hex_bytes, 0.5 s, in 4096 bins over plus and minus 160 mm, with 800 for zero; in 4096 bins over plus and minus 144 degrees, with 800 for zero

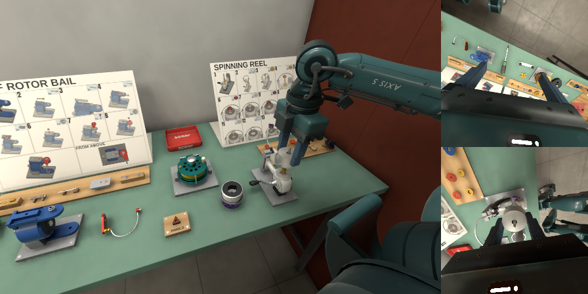R 165 293 348, 0 100 0, 30 0 -95, 46. L -489 86 43, 0 100 0, -88 0 -48, 110. Base. Head -29 38. Camera 440, 0 62 79, 100 0 0

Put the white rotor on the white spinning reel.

8007FF9AB800800800AC1800800800800800800000800800800800800
